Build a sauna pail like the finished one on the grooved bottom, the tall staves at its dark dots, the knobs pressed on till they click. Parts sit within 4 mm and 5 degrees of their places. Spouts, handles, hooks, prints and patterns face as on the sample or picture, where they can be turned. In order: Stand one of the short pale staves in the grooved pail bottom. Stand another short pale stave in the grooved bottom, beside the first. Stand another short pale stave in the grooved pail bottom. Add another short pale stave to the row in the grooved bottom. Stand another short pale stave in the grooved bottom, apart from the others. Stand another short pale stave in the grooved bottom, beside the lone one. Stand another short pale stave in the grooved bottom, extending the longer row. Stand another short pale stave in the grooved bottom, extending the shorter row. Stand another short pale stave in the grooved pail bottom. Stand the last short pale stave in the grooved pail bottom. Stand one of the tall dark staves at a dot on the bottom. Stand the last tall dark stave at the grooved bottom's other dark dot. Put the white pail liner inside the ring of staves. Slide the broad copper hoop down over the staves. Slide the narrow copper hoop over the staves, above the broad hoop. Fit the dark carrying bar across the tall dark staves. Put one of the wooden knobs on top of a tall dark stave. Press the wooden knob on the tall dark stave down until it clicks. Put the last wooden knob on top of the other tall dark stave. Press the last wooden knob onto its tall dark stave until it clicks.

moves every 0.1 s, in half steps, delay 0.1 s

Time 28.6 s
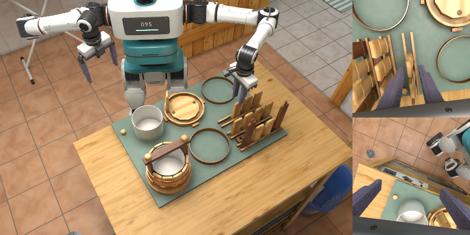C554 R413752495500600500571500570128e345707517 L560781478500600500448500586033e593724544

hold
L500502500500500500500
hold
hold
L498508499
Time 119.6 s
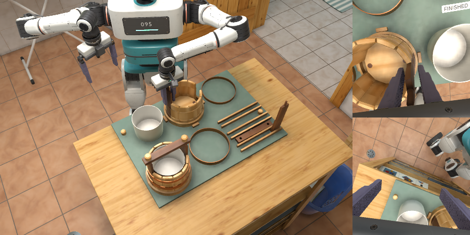C554 R413751495500600500571500570128e345707517 L483784480500600501414501449030e553704505

hold
L500494500
L500482500
L501458498
L501430498
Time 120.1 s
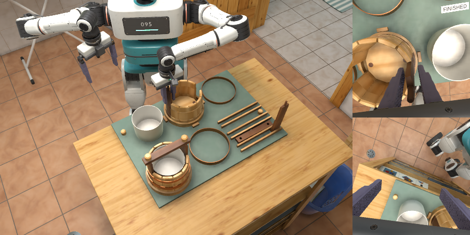C554 R413751495500600500571500570128e345707517 L483781480500600501414501449030e553704505

L500410500
L499404502
L504416499500502500503
L516442497500506500500
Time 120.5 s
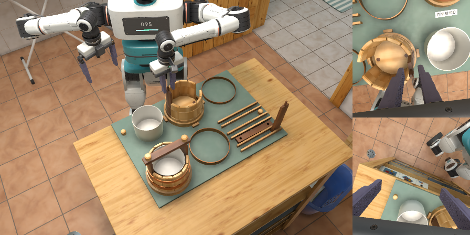C554 R413751495500600500571500570128e345707517 L483762480500600500414500450030e553697508

L536468494500514500500
L561488490500522500500
L586498484500530500500
L607502481501538498500
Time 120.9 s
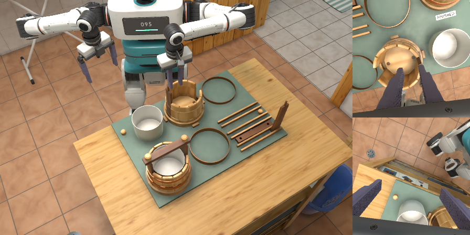C554 R413751495500600500571500570128e345707517 L494755478500600500408500461033e558696512

L617502481501544498500
L620502479500546500500
L620500479500546500500e556528546
L620500479501546498500e546524544
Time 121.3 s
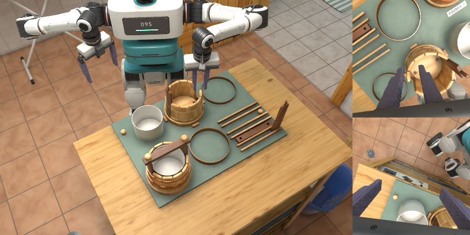C554 R413751495500600500571500570128e345707517 L520756474499600500400499494033e574704521

L621500477499544497500e539524539
L621502477499544497500e532522535
L620500479500546500500
L620500479500546500500
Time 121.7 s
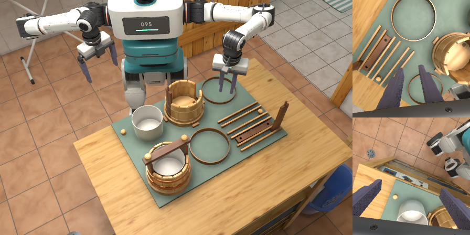C554 R413751495500600500571500570128e345707517 L547756469499600500404499528033e583709530

L621500477499546497500
L621500477499546497500
L621500477499546497500
L621500477499546497500
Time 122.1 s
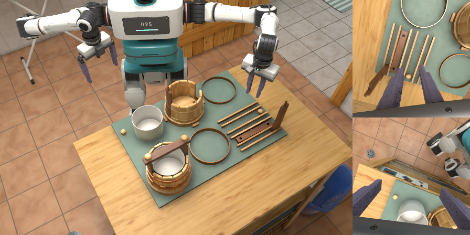C554 R413751495500600500571500570128e345707517 L574756465499600501419499559033e586713534

L614500477499544497500
L606502478499540497500e483488475
L585516482499534497500e485492478
L558536487499524497500
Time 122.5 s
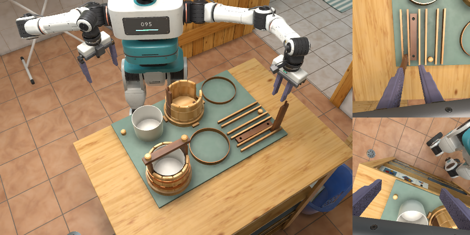C554 R413751495500600500571500570128e345707517 L596756461499600501439499579033e585713531

L533544491499514497500
L513538492
L503524497
hold
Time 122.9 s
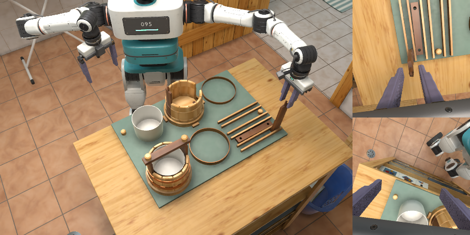C554 R413751495500600500571500570128e345707517 L605765460500600500449499586033e584715529

hold
hold
hold
L499510497
L499526497
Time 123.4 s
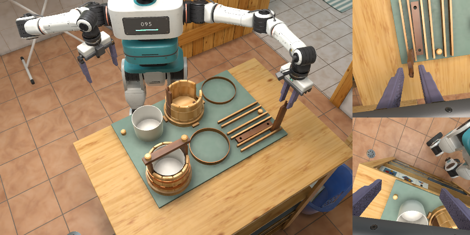C554 R413751495500600500571500570128e345707517 L605766460500600500449500586033e584716530

L501548498
L500564500
L500566500
L500558500
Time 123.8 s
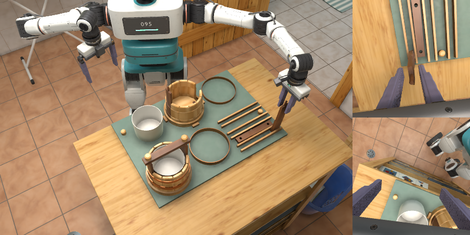C554 R413751495500600500571500570128e345707517 L605775459500600500449500586033e586720531

L500544500
L500528500
L500514500
hold
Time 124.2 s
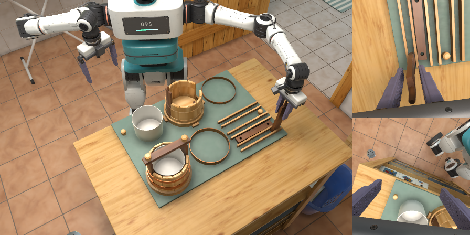C554 R413751495500600500571500570128e345707517 L605786459500600500449500586033e587723532

hold
L500500500500500500467
hold
hold
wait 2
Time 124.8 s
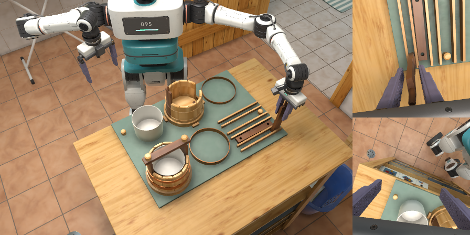C554 R413751495500600500571500570128e345707517 L605786459500600500449500586033e587724532

hold
L498498499
L498492499
L500484500
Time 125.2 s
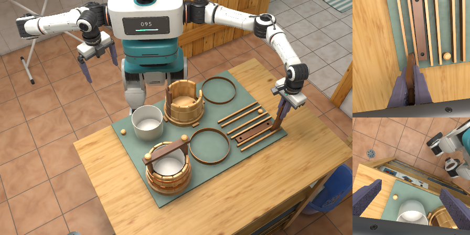C554 R413751495500600500571500570128e345707517 L605786459500600500449500586011e587724532

L500472500
L500466500
L500472500
L500480500
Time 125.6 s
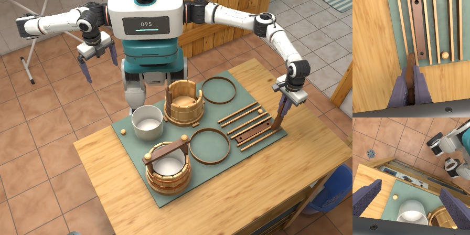C554 R413751495500600500571500570128e345707517 L605781459500600500449500586011e587722532

hold
L502498501
hold
L500500500
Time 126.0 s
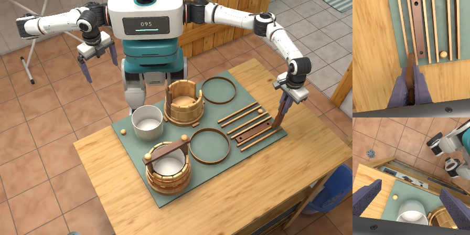C554 R413751495500600500571500570128e345707517 L605778459500600500449500586011e586721531

L498498499
L497488501500502500500
L494478504500504500500
L478480513500512500500
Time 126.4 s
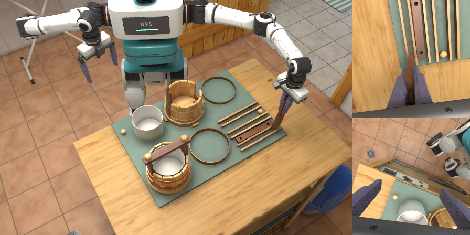C554 R413751495500600500571500570128e345707517 L605777459500600500450500586011e586721531

L460488522500522500500
L439494533500534500500
L422498544501544503500
L406500554501552503500
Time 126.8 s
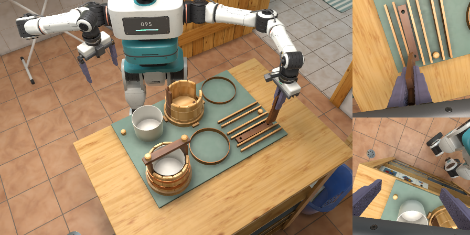C554 R413751495500600500571500570128e345707517 L598774463501600500461500592011e590721538

L396500558502556501500e516504544
L391500561502560501500
L391500561501560503500
L391500561503560503500
